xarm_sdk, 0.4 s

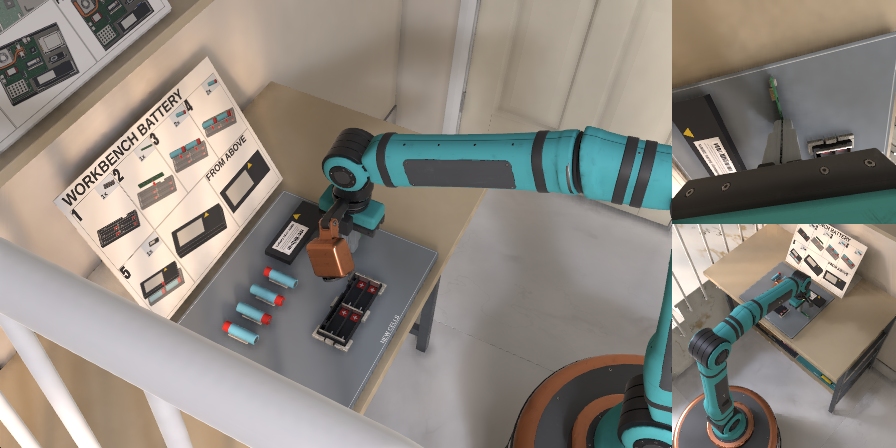R 699 20 853, 0 0 -100, -100 6 0, 0. Camera 351 826 1940, 28 -59 -76, -91 -42 0
arm.set_servo_cartesian([699.5, 19.8, 853.3, -180.0, -0.1, -93.3])
arm.set_gripper_position(3)

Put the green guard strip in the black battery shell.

arm.set_servo_cartesian([694.9, 39.0, 874.6, -180.0, -0.1, -93.4])
arm.set_gripper_position(0)
